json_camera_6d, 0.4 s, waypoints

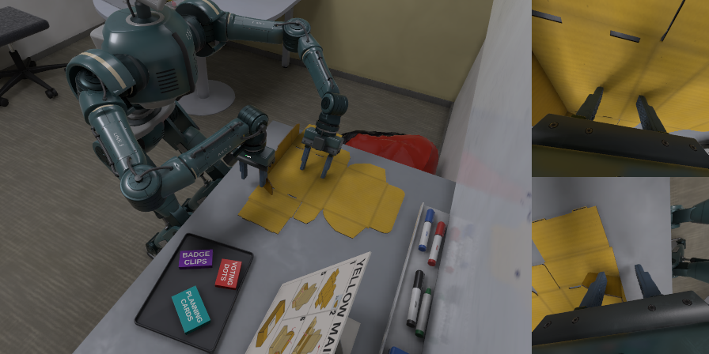R -36 4 1015, -2 69 73, -87 -37 33, 50. L 147 -22 1083, -24 89 38, 87 37 -33, 59. Base. Camera 1531, 3 -69 -72
{"right": {"position": [-0.036, 0.004, 1.015], "rotation": [-0.490, 0.626, -0.607, -0.871, -0.367, 0.326], "gripper": 0.050}, "left": {"position": [0.147, -0.022, 1.083], "rotation": [0.438, -0.250, 0.863, 0.867, 0.373, -0.332], "gripper": 0.059}, "base": [0.000, 0.000, 0.000]}

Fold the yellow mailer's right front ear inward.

{"right": {"position": [-0.007, -0.014, 1.040], "rotation": [-0.486, 0.628, -0.608, -0.874, -0.364, 0.323], "gripper": 0.010}, "left": {"position": [0.144, -0.011, 1.097], "rotation": [0.444, -0.261, 0.857, 0.865, 0.375, -0.334], "gripper": 0.060}, "base": [0.000, 0.000, 0.000]}
